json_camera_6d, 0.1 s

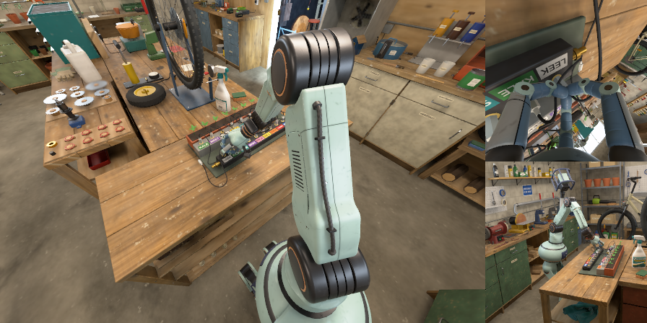R -91 -47 754, -68 48 56, -74 -44 -52, 0, tips 0 -5 129, 8 5 133, -8 5 133. Base. Camera 1511, 0 -63 -78
{"arm": {"position": [-0.091, -0.047, 0.754], "rotation": [0.004, 0.762, -0.647, -0.735, -0.436, -0.519], "gripper": 0.000, "thumb": [0.000, -0.005, 0.129], "index": [0.008, 0.005, 0.133], "middle": [-0.008, 0.005, 0.133]}, "base": [0.000, 0.000, 0.000]}

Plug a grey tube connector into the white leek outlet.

{"arm": {"position": [-0.091, -0.038, 0.766], "rotation": [0.004, 0.760, -0.650, -0.738, -0.436, -0.514], "gripper": 0.000, "thumb": [0.000, 0.002, 0.125], "index": [-0.009, -0.005, 0.120], "middle": [0.008, -0.004, 0.119]}, "base": [0.000, 0.000, 0.000]}
